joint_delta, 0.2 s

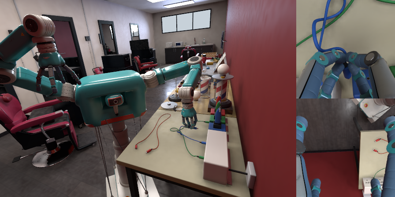R joints 124 63 -70 91 129 -115 -24, 365 -205 438, 0 0 -100, 0 100 0, 126, tips 0 -73 123, 72 0 123, 0 72 123, -72 0 123. L joints 80 96 -90 131 84 -69 45, 354 399 68, 9 8 -99, -99 14 -8, 7, tips 0 8 122, 7 0 121, 0 -12 122, -14 0 124. Torso joints 400. Base. Camera 1017 -28 574, -90 25 -37, 30 95 -9

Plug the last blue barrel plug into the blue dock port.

R499500500499499500499500 L462575486516474539439493t500497498i495500497m500508496r512500494 B500500500
